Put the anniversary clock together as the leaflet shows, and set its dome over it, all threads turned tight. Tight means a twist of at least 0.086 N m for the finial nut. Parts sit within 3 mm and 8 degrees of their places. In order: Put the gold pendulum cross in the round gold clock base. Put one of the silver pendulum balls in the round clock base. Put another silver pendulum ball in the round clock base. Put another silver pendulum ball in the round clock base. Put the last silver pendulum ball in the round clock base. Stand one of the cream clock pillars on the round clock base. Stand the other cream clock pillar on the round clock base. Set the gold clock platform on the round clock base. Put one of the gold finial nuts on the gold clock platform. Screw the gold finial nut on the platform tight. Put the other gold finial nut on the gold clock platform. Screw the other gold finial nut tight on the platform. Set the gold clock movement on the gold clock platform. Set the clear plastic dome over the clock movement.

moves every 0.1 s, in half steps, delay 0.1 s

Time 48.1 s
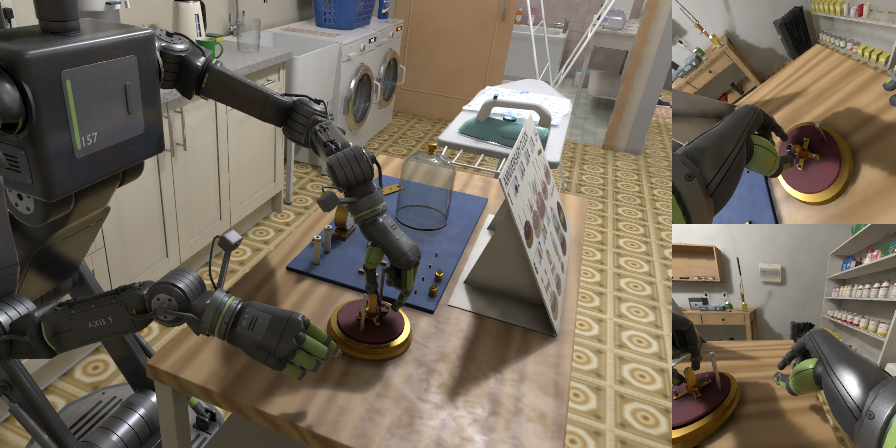C529 R507632398573564523560455434000t515537624i516557626m506544575r490540566l479539559e385639408 L529633433492599487413499549012t515472624i515434625m507456571r490458561l478461556e491591525

L485418523503516494500r500500502
L479426538504526491500m499500501r500500502l500500502
L473450553505532488500
L470470560504534486500r500500502
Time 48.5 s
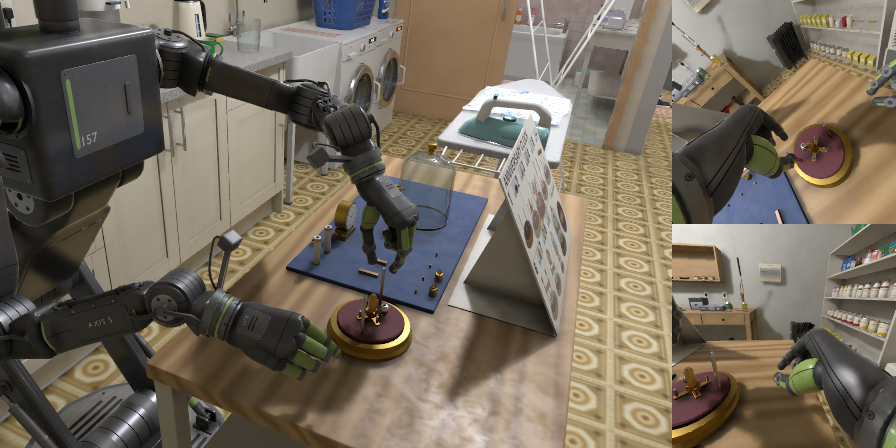C529 R507632398573564523560455434000t515537624i516557626m506544575r490540566l479539559e385638408 L526618439496599490421503561012t515472624i515433625m506457573r490458563l479461558e494584531

L470482560504536486500m500500501r500501501
L471490557505536488500r500501501
L472494554505536488500r500501501
L471498552504536486500
